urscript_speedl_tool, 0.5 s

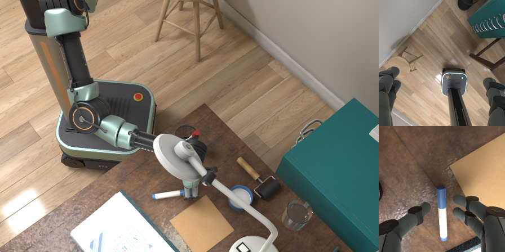R 22 1347 527, -4 100 -1, 17 0 -99, 34, tips 0 -26 145, 12 25 146, -12 25 147. L 299 880 1306, -1 100 0, -9 0 -100, 126, tips 0 75 145, 12 -74 147, -12 -74 147. Camera 1404, 2 87 49, 100 -2 0

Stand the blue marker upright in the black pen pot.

speedl(in_tool([0.000, 0.000, 0.030, 0.00, 0.00, 0.00]), a=5) # right
rq_move(195) # right
set_thumb([0.000, 0.004, -0.002]) # right
set_index([0.000, -0.002, 0.000]) # right
set_middle([0.000, -0.004, -0.002]) # right
speedl(in_tool([0.000, 0.000, 0.000, 0.00, 0.00, 0.00]), a=5) # left
rq_move(0) # left
set_thumb([0.000, 0.000, 0.000]) # left
set_index([0.000, 0.000, 0.000]) # left
set_middle([0.000, 0.000, 0.000]) # left
